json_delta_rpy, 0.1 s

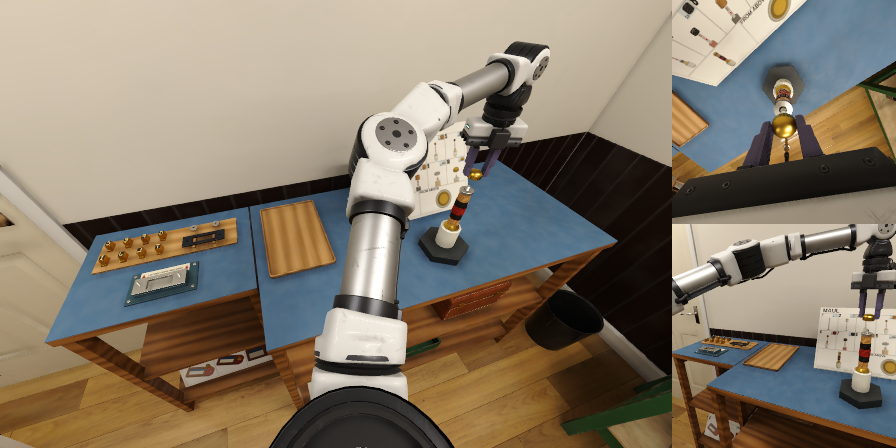R 856 -190 291, -1 0 -100, 15 -99 0, 32. Base. Head 13 44. Camera 250 19 632, 70 16 -69, 23 -97 0

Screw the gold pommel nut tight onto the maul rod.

{"arm": {"position": {"x": 1.0, "y": -0.3, "z": -2.5}, "grip": 0.00}}
